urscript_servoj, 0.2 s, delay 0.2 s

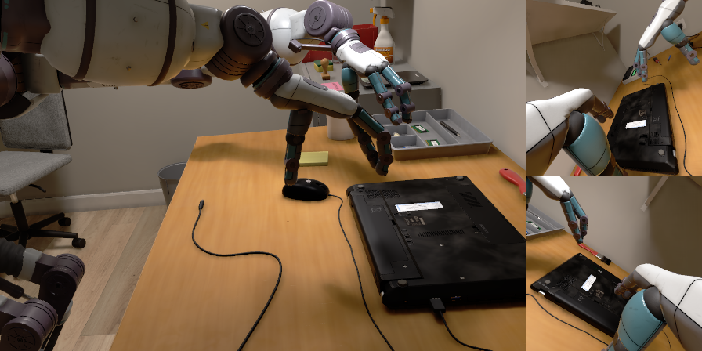R joints -10 131 42 95 83 -41 49, 901 -345 156, 9 0 -100, 100 0 9, 119, tips 21 -14 152, 30 127 154, 6 130 155. L joints 122 13 -64 56 91 -56 -26, 1012 -111 160, 15 -25 -96, -48 83 -29, 119, tips 21 14 152, 30 -128 154, 6 -130 154. Torso joints 221. Camera 822 -1090 465, -5 92 -39, 100 1 -9
servoj([-0.1763, 2.2820, 0.7280, 1.6538, 1.4498, -0.7175, 0.8563]) # right
rq_move(0) # right
set_thumb([0.021, -0.014, 0.152]) # right
set_index([0.030, 0.127, 0.154]) # right
set_middle([0.006, 0.130, 0.155]) # right
servoj([2.1268, 0.2310, -1.1183, 0.9780, 1.5836, -0.9693, -0.4497]) # left
rq_move(0) # left
set_thumb([0.021, 0.014, 0.152]) # left
set_index([0.030, -0.128, 0.154]) # left
set_middle([0.006, -0.130, 0.154]) # left
set_torso([0.221])

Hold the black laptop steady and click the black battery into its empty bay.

servoj([-0.1783, 2.2836, 0.7287, 1.6507, 1.4536, -0.7176, 0.8529]) # right
set_index([0.030, 0.129, 0.154]) # right
set_middle([0.006, 0.130, 0.154]) # right
servoj([2.1270, 0.2296, -1.1173, 0.9746, 1.5848, -0.9702, -0.4519]) # left
set_index([0.030, -0.129, 0.154]) # left
